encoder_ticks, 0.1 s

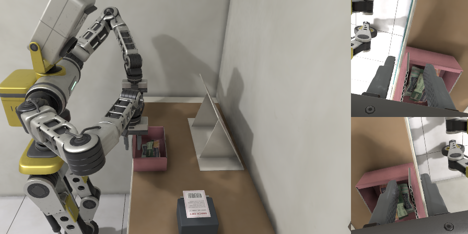R joints 100 53 -93 128 99 -85 -15, 339 -157 170, 1 9 -100, -100 0 -1, 32. L joints 137 40 -134 128 -65 58 158, 337 149 171, 1 -9 -100, 100 1 1, 40. Torso joints 467. Base. Camera 391 -981 808, 10 85 -52, 99 -9 6
3185,2652,992,3503,3170,1076,1873,32,3603,2504,519,3505,1303,2705,3847,40,467,0,0,2048

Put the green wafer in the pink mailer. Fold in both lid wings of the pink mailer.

3185,2656,993,3509,3171,1075,1875,29,3602,2504,520,3505,1306,2708,3843,35,467,0,0,2048
